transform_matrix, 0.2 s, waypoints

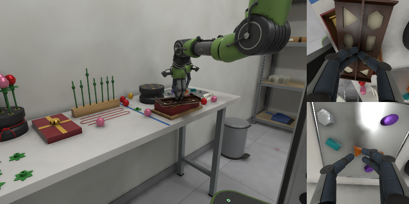R 517 -317 50, 0 4 -100, 7 100 4, 18, tips 0 -18 145, 12 17 147, -12 17 147. L 428 -1 72, -7 6 -100, 77 -63 -9, 0, tips 0 8 144, 12 -8 146, -12 -8 146. Base. Camera 63 819 334, 50 -81 -31, -85 -52 -1
right matrix: -0.998 0.069 0.003 0.517 0.069 0.997 0.042 -0.317 0.000 0.042 -0.999 0.050; gripper: 0.018; thumb: 0.000 -0.018 0.145; index: 0.012 0.017 0.147; middle: -0.012 0.017 0.147
left matrix: 0.634 0.770 -0.069 0.428 0.773 -0.632 0.059 -0.001 0.002 -0.090 -0.996 0.072; gripper: 0.000; thumb: 0.000 0.008 0.144; index: 0.012 -0.008 0.146; middle: -0.012 -0.008 0.146
base: 0.000 0.000 0.000

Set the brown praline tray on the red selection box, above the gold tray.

right matrix: -0.998 0.060 0.001 0.517 0.060 0.997 0.043 -0.318 0.001 0.043 -0.999 0.039; gripper: 0.017; index: 0.012 0.017 0.146; middle: -0.012 0.016 0.146
left matrix: 0.634 0.770 -0.069 0.428 0.773 -0.631 0.058 -0.001 0.001 -0.091 -0.996 0.074; thumb: 0.000 0.007 0.144; index: 0.012 -0.007 0.146; middle: -0.012 -0.007 0.146
